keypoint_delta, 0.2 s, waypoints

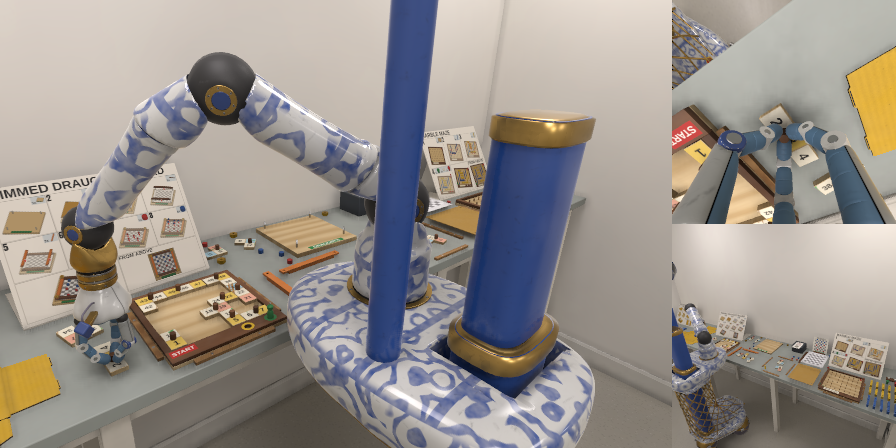R -392 518 641, 0 100 0, -94 0 33, 6, tips 0 -11 146, 10 6 146, -10 6 146. Base. Camera 542, 1 36 93, 100 -3 0

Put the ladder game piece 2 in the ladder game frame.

R500495500494500502506500498t500511495i487492492m514492492 B500500500
